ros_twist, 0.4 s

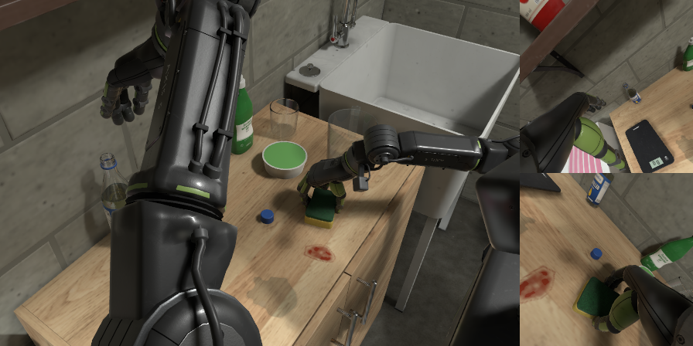R 441 -320 826, 0 -1 -100, 97 26 0, 52, tips 15 9 125, 24 76 125, 6 76 125, -10 40 66, -21 39 59. L 483 62 1263, 0 0 -100, -100 0 0, 96, tips 15 12 123, 21 -106 124, 4 -106 125, -13 -107 122, -28 -104 102. Camera 126 379 1598, 43 -61 -67, -82 -57 0

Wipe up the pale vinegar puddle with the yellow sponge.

right_twist: {linear: {x: 0.001, y: 0.000, z: 0.059}, angular: {x: 0.00, y: 0.00, z: 0.00}}
right_gripper: {position: 0.017}
right_thumb: {thumb_x: 0.001, thumb_y: 0.031, thumb_z: -0.004}
right_index: {index_x: 0.001, index_y: -0.022, index_z: -0.002}
right_middle: {middle_x: 0.000, middle_y: -0.021, middle_z: -0.004}
right_ring: {ring_x: 0.000, ring_y: 0.000, ring_z: -0.009}
right_little: {little_x: 0.003, little_y: 0.003, little_z: -0.008}
left_twist: {linear: {x: 0.000, y: 0.000, z: 0.000}, angular: {x: 0.00, y: 0.00, z: 0.00}}
left_gripper: {position: 0.096}
left_thumb: {thumb_x: 0.000, thumb_y: 0.000, thumb_z: 0.000}
left_index: {index_x: 0.000, index_y: 0.000, index_z: 0.000}
left_middle: {middle_x: 0.000, middle_y: 0.000, middle_z: 0.000}
left_ring: {ring_x: 0.000, ring_y: 0.000, ring_z: 0.000}
left_little: {little_x: 0.000, little_y: 0.000, little_z: 0.000}
